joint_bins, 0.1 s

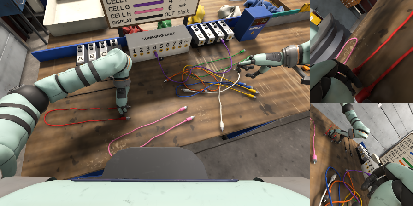R joints 17 65 1 100 139 -90 -32, 430 -322 143, 9 28 -96, 28 91 30, 13, tips 14 21 90, 14 58 92, 5 36 62. L joints 54 38 -58 94 143 -133 -62, 356 134 3, 0 0 -100, 100 8 0, 14, tips 14 -21 90, 14 -58 91, 5 -37 62. Torso joints 272. Base. Head 0 57. Camera 110 -1 529, 46 0 -89, 0 -100 0

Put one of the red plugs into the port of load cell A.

128 128 128 128 128 128 128 42 128 128 128 128 128 128 128 128 128 128 128 129 128 129 128 127 44 128 128 128 128 128 128 128 128 128 128 128 128 128 128 128
